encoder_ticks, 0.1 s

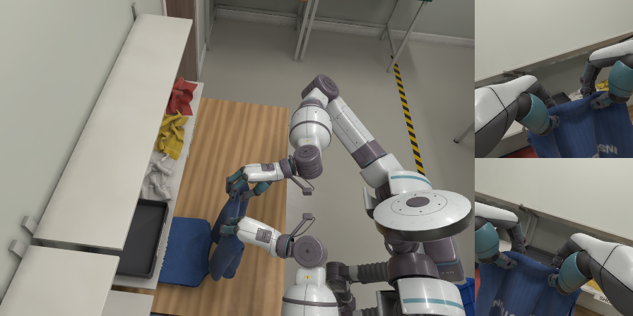R joints 146 52 -79 132 50 -73 88, 684 -52 1204, 51 32 -80, 84 0 54, 2, tips 23 48 151, 30 70 153, 6 71 153. L joints 132 50 -64 132 49 -81 82, 683 59 1201, 51 -31 -80, -84 -1 -53, 2, tips 22 -49 152, 29 -71 154, 6 -70 154. Torso joints 290. Base. Camera 692 512 2194, 0 -59 -81, -99 -10 7
3705,2639,1149,3547,2621,1214,3053,2,23,48,151,30,70,153,6,71,153,3550,2615,1323,3551,2601,1127,2979,2,22,-49,152,29,-71,154,6,-70,154,290,0,0,2048

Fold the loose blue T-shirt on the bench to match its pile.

3700,2641,1148,3550,2616,1215,3054,0,24,66,144,30,58,148,7,65,151,3547,2614,1321,3552,2596,1127,2981,0,24,-68,144,29,-57,148,6,-64,150,290,0,0,2048
